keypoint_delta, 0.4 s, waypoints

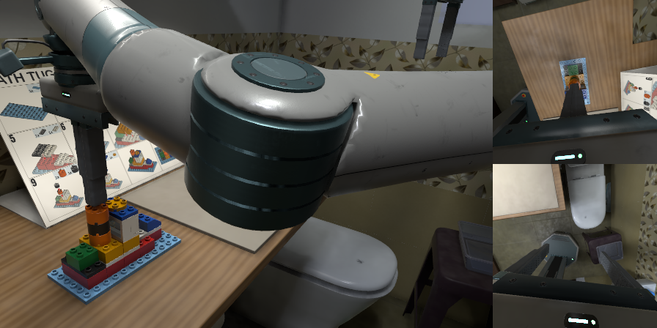R 468 63 956, 0 100 0, 73 0 68, 128. L -208 255 479, 0 100 0, -84 0 55, 0. Camera 385, 2 38 93, 100 -5 0

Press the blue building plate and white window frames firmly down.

R503499500 L502489500496500502504501498
